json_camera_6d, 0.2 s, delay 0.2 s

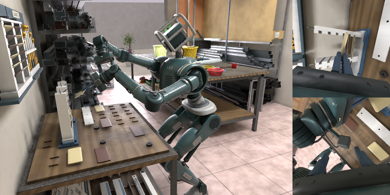R -230 -143 1297, 27 96 -1, -91 26 32, 74. L -349 -37 1201, -85 53 3, 52 81 27, 4. Base. Camera 532, -3 -95 -30
{"right": {"position": [-0.230, -0.143, 1.297], "rotation": [-0.313, 0.077, -0.947, -0.910, 0.260, 0.322], "gripper": 0.074}, "left": {"position": [-0.349, -0.037, 1.201], "rotation": [-0.124, -0.245, 0.961, 0.515, 0.812, 0.274], "gripper": 0.004}, "base": [0.000, 0.000, 0.000]}

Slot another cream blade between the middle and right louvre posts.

{"right": {"position": [-0.206, -0.176, 1.309], "rotation": [-0.312, 0.078, -0.947, -0.910, 0.262, 0.322], "gripper": 0.074}, "left": {"position": [-0.384, -0.043, 1.190], "rotation": [-0.335, -0.271, 0.902, 0.566, 0.708, 0.423], "gripper": 0.000}, "base": [0.000, 0.000, 0.000]}
